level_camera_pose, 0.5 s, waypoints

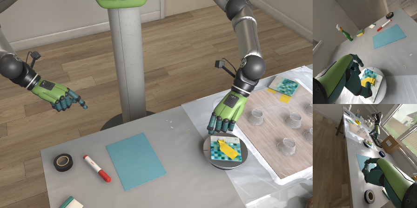R -320 713 720, 16 99 -4, 97 -16 -18, 0, tips 32 78 95, 28 110 122, 5 40 64, -10 37 59, -22 37 54. L 193 730 642, -2 100 -2, 68 3 73, 34, tips 16 -13 111, 16 -81 113, 7 -44 75, -10 -40 66, -21 -39 59. Camera 1598, -1 69 72, 100 2 0
R420678430516599496597484482000t500500500i500500500m500500500r500500500l500500500 L548683410498600498568503573034t500500500i500500500m500500500r500500500l500500500

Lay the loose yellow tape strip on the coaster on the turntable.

Rt501500499 L553667431498600498568503573040t499504504i499497503l501500499
